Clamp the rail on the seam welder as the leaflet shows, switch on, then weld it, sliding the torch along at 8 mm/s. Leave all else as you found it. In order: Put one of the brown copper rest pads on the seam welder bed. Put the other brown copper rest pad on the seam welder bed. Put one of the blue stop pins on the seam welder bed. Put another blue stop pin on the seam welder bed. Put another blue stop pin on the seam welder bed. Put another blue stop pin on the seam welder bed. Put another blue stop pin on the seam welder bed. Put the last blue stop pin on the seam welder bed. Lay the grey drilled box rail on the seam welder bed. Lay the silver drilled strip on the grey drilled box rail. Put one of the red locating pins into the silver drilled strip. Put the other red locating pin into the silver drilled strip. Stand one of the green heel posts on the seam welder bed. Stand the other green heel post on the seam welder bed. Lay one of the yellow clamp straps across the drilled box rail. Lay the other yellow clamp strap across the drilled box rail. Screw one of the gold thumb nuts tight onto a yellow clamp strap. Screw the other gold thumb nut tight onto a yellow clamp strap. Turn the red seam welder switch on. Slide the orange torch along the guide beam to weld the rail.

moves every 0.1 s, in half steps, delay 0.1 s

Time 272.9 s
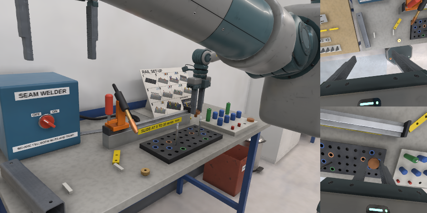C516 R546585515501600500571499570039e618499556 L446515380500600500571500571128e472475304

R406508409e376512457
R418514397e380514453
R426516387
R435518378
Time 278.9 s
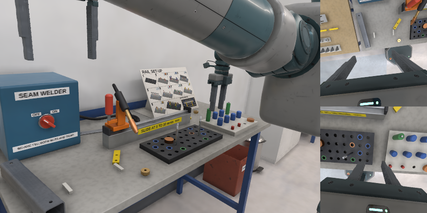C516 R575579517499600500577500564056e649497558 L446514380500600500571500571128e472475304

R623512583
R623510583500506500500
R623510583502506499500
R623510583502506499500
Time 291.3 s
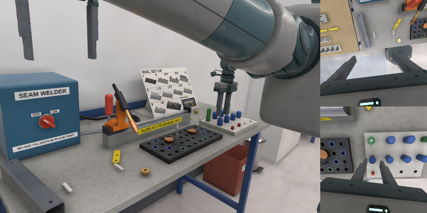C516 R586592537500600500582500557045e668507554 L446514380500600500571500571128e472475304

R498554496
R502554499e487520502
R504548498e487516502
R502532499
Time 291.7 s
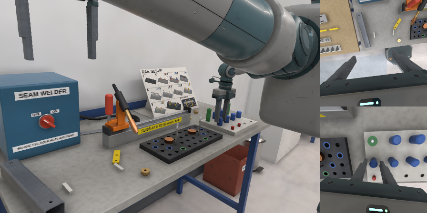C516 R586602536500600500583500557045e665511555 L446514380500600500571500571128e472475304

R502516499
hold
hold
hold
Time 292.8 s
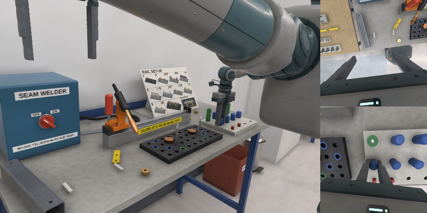C516 R586605536500600500582500557027e665512555 L446514380500600500571500571128e472475304

R502484499500500500490
R502468499
R502450499
R497442499
R480438485
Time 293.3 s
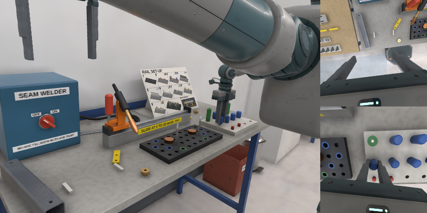C516 R586601536500600500583500556027e666510555 L446514380500600500571500571128e472475304

R455444470
R421458451
R397476436e367496519
R382488428e349504514
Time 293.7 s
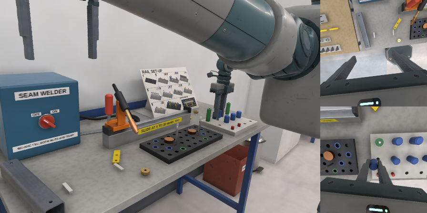C516 R578592531500600500582500557027e654508557 L446514380500600500571500571128e472475304

R375492424e341506505
R376494421e341504496
R376494421e343508486
R379494418e345508476
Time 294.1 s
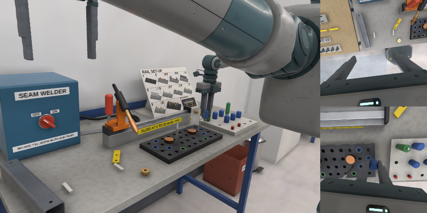C516 R559591521501600500583500556027e634508558 L446514380500600500571500571128e472475304

R382492414e349510467
R388496409e355508460
R394496402
R400494397
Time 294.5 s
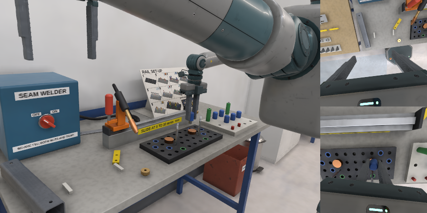C516 R537590505501600500583499556027e603509551 L446514380500600500571500571128e472475304

R404494391
R408496386
R410496385
R412498385
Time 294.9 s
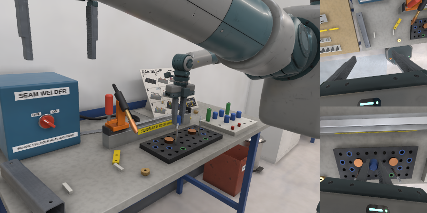C516 R521590487501600500582500557027e582511540 L446514380500600500571500571128e472475304

R412498385
R418506393
R429516405
R451532435
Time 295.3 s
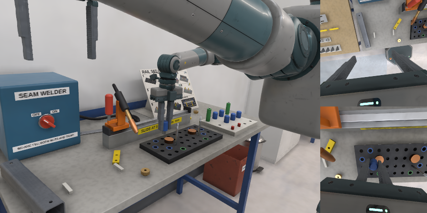C516 R508590470501600500582500557027e568513529 L446514380500600500571500571128e472475304

R474542464
R491534486
hold
R503504501
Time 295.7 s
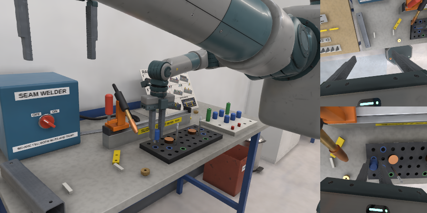C516 R501597462500600500583500556027e561518521 L446514380500600500571500571128e472475304

hold
hold
hold
R504506500
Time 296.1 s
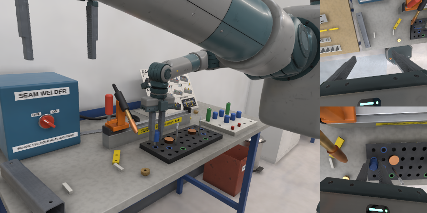C516 R501597462500600500582500557027e561518521 L446514380500600500571500571128e472475304

R504512500
R504518500
R504516500
R502518499
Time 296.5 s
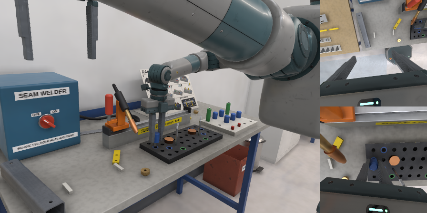C516 R501600462500600500582500557027e561519521 L446514380500600500571500571128e472475304

R502518499
R502522499
R502522499
hold
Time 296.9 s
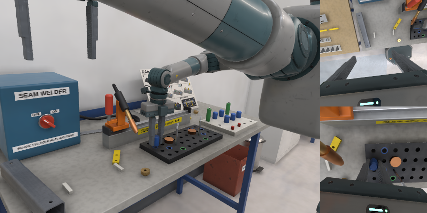C516 R501604462500600500582500557027e561522520 L446514380500600500571500571128e472475304

hold
hold
R504500500500500500517
hold
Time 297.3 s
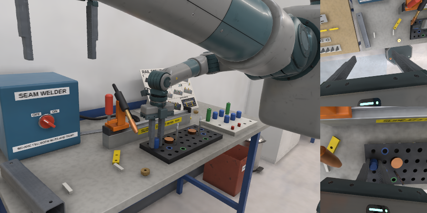C516 R501605462500600500582500557027e561522520 L446514380500600500571500571128e472475304

hold
R503500501
R503496501
R502476499
R502452499
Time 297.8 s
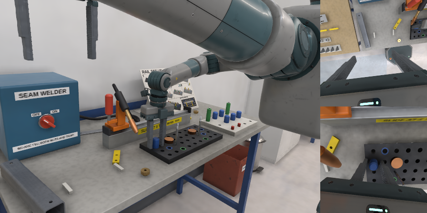C516 R501605462500600500582500557044e561522520 L446514380500600500571500571128e472475304

R502432499
R505426502
R517424516
R534430535
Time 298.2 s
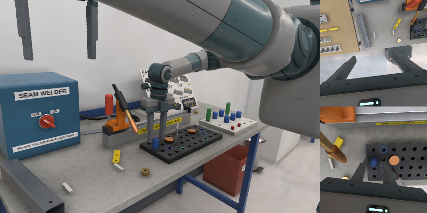C516 R501597462500600500583500556044e561517521 L446514380500600500571500571128e472475304

R557448564
R577466588
R592480605
R595486612
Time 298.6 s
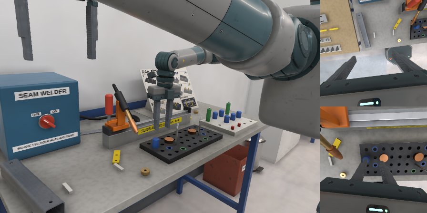C516 R508587470500600500582500557044e569511530 L446514380500600500571500571128e472475304

R597488611e616480580
R596488609
R596488609
R596488609
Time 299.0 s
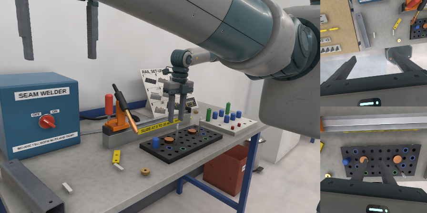C516 R525585491499600500582501557044e593507547 L446514380500600500571500571128e472475304

R597488611
R597488611
R597488611
R597488611e633484528
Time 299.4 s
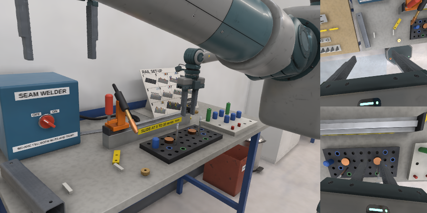C516 R539584507500600499582501557044e610506554 L446514380500600500571500571128e472475304

R597488611
R597488611
R597488611
R597488611
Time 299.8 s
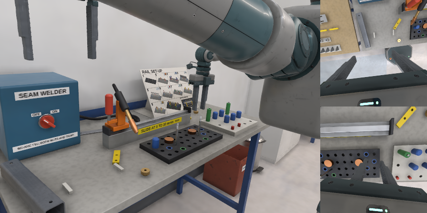C516 R554582525500600499582500557044e633504558 L446514380500600500571500571128e472475304

R597488611
R596490609e610486490
R593494607502500499500
R587500600
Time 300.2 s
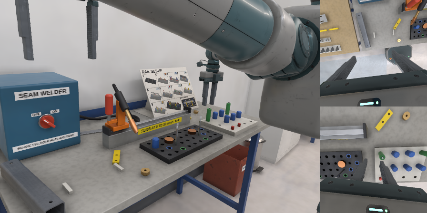C516 R570580544500600499582501557044e654503557 L446514380500600500571500571128e472475304

R572522581
R555542560
R533558537
R518560518
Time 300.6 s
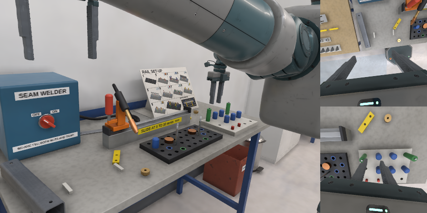C516 R583584559500600500582500557044e667504555 L446514380500600500571500571128e472475304

R507544506
hold
hold
hold
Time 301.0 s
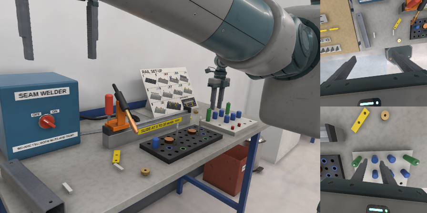C516 R584591561500600500582500557044e667506555 L446514380500600500571500571128e472475304

hold
hold
R506518504
R508536507
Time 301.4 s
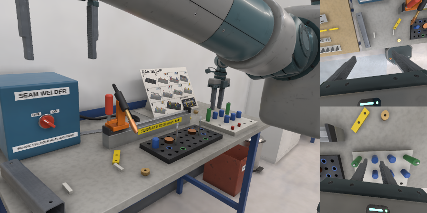C516 R584591561500600500582500557044e667506555 L446514380500600500571500571128e472475304

R508552507
R504554505
R503554501
R502548499
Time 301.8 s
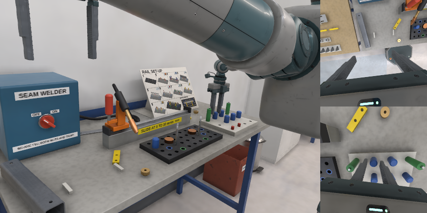C516 R585599562500600500582500557044e667509555 L446514380500600500571500571128e472475304

R502534499
hold
hold
hold
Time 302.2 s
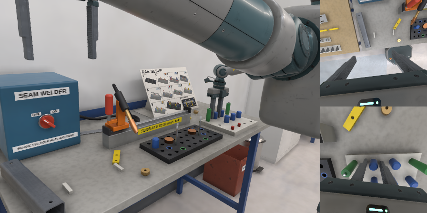C516 R585605562500600500582500557044e666512554 L446514380500600500571500571128e472475304

hold
R502498499501500502460
R502498499501500502460
R502498499500500500467
hold
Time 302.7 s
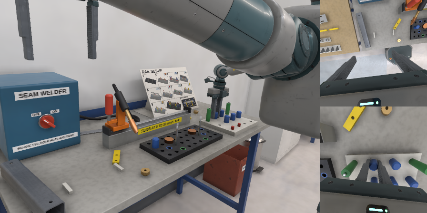C516 R585605562500600500582500557027e666512554 L446514380500600500571500571128e472475304

R502490499
R502476499e503486501
R502458499e503480501
R502444499e509476500
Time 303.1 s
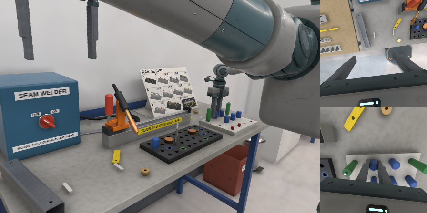C516 R585602562500600500582500557027e667510554 L446514380500600500571500571128e472475304

R502426499e509470500
R501404497e509464500
R496388491e503460501
R486386480500500500500e493460503
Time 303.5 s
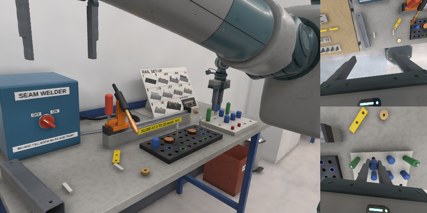C516 R585588562500600500582500557027e668505554 L446514380500600500571500571128e472475304

R467404463e471468509
R445434440e446474512
R425462421
R409482406
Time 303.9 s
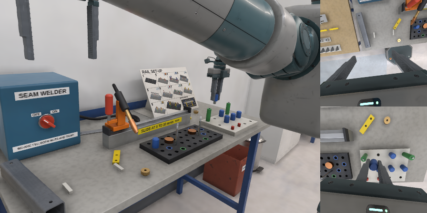C516 R579576556500600501582500557027e665501555 L446514380500600500571500571128e472475304

R401496399
R399504395
R401512394e373508507
R401516394e369508500
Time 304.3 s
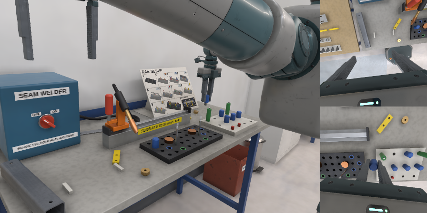C516 R563576539500600501582499557027e648501558 L446514380500600500571500571128e472475304

R401520394e366512493
R401520394e363512485
R402522396
R402522396
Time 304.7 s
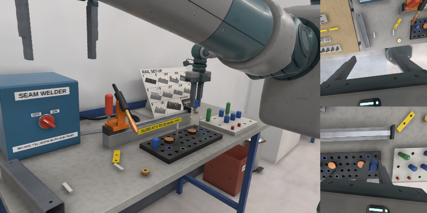C516 R546579522500600501582499557027e626502557 L446514380500600500571500571128e472475304

R402522396
R400520397
R402522396
R402522396
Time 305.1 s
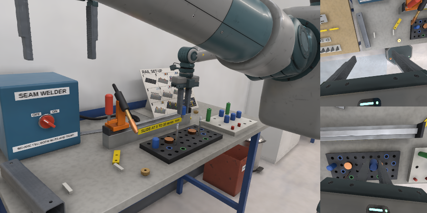C516 R527584503501600500582499557027e597506549 L446514380500600500571500571128e472475304

R402522396e374520431
R402520396e377518423
R406526401e387520421
R414532408 L504498500
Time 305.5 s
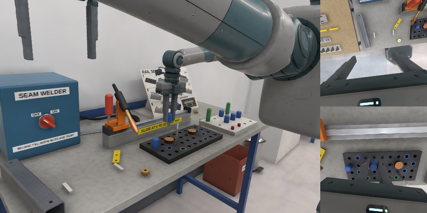C516 R512587488501600500582499557027e582509540 L446514380500600500571500571128e472475304

R433542428
R459550455
R483546479
R497530495
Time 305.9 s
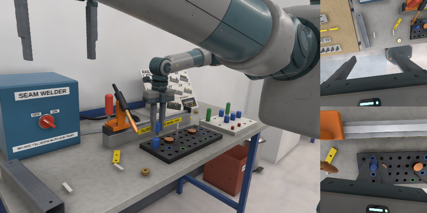C516 R501595476501600500582499557027e568513529 L446514380500600500571500571128e472475304

hold
hold
hold
hold
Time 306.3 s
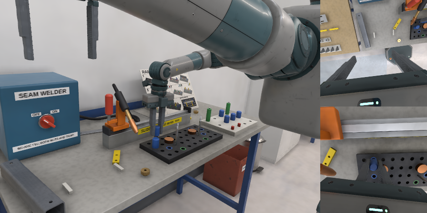C516 R501598476500600500582500557027e567516528 L446514380500600500571500571128e472475304

R503504501
R503512501
R504516500
R504516498
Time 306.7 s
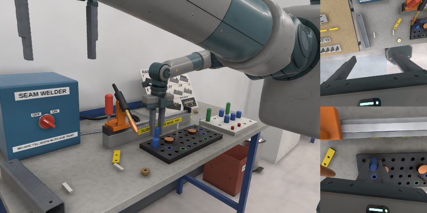C516 R501599476500600500582500557027e567517528 L446514380500600500571500571128e472475304

R504516498
R503518501
R503522501
R503522501
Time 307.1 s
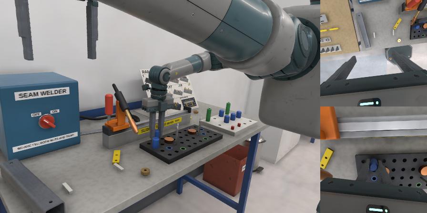C516 R501603476500600500582500557027e567519527 L446514380500600500571500571128e472475304

R502516499
hold
hold
hold
hold
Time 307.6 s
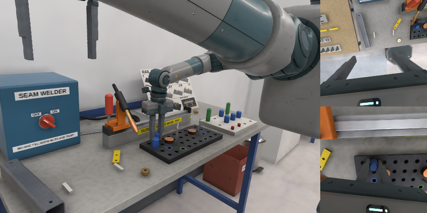C516 R501605476500600500582500557027e567521527 L446514380500600500571500571128e472475304

R504500498500500500517
hold
hold
R503498501
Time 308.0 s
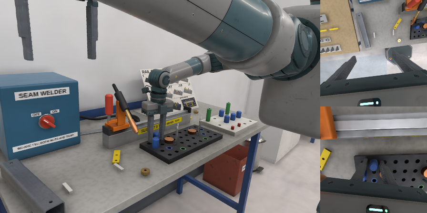C516 R501606476500600500582500557044e567521527 L446514380500600500571500571128e472475304

R503486501
R503464501
R503442501
R503430501
R512428506500502500500
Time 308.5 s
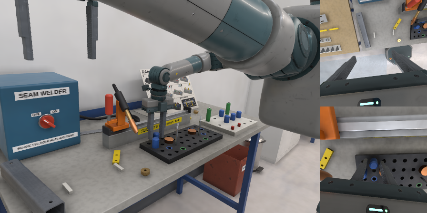C516 R501601476500600500582500557044e567518528 L446514380500600500571500571128e472475304

R526426517500508500500
R551440538500518500500
R581460559500528500500
R604480575500536500500
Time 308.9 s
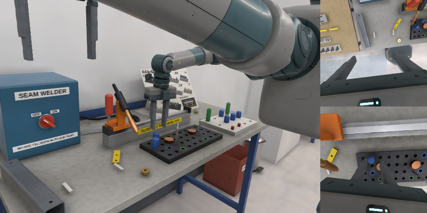C516 R504590478500600501585500553044e570511531 L446514380500600500571500571128e472475304

R615488583500540500500
R618492586499542498500
R618492586499542498500
R618494586499542498500
